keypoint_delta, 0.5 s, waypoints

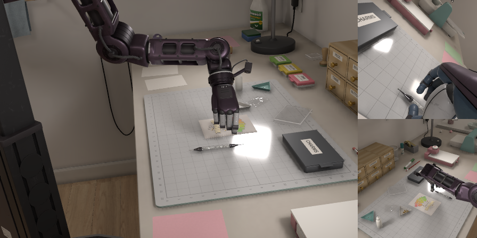R 92 500 926, 0 100 0, 7 0 -100, 11, tips 14 23 90, 15 56 92, 5 36 62, -8 34 55, -18 33 50. Camera 544, -4 44 90, 100 8 0

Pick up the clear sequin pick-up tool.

R456515477499501504500501495t500500500i500500499m499500500r500500500l500499500
